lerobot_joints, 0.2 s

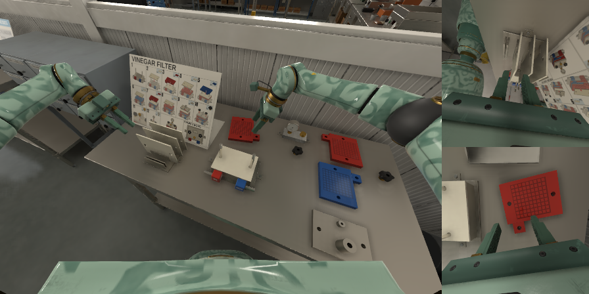R joints 89 31 -91 71 -105 81 -66, 592 -143 90, 5 33 -94, 99 -17 0, 60. L joints 81 49 -73 55 -101 125 -149, 519 330 144, -26 -66 -71, 93 -38 2, 26. Torso joints 332. Base. Head 0 52. Camera 144 0 511, 61 0 -79, 0 -100 0
{"right_j1.pos": 89.1, "right_j2.pos": 30.9, "right_j3.pos": -90.6, "right_j4.pos": 71.4, "right_j5.pos": -104.7, "right_j6.pos": 81.1, "right_j7.pos": -66.1, "right_grip.pos": 55, "left_j1.pos": 81.3, "left_j2.pos": 49.4, "left_j3.pos": -73.4, "left_j4.pos": 55.1, "left_j5.pos": -101.0, "left_j6.pos": 124.6, "left_j7.pos": -148.6, "left_grip.pos": 23, "t1.pos": 331.9, "forward.pos": 0.0, "left.pos": 0.0, "turn_left.pos": 0.0, "pan.pos": -0.1, "tilt.pos": 52.1}

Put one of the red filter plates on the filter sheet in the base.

{"right_j1.pos": 88.0, "right_j2.pos": 31.3, "right_j3.pos": -90.6, "right_j4.pos": 71.1, "right_j5.pos": -104.7, "right_j6.pos": 80.1, "right_j7.pos": -66.5, "right_grip.pos": 55, "left_j1.pos": 81.3, "left_j2.pos": 49.4, "left_j3.pos": -73.4, "left_j4.pos": 55.1, "left_j5.pos": -101.0, "left_j6.pos": 124.6, "left_j7.pos": -148.6, "left_grip.pos": 23, "t1.pos": 331.9, "forward.pos": 0.1, "left.pos": 0.0, "turn_left.pos": 0.0, "pan.pos": 0.0, "tilt.pos": 52.1}
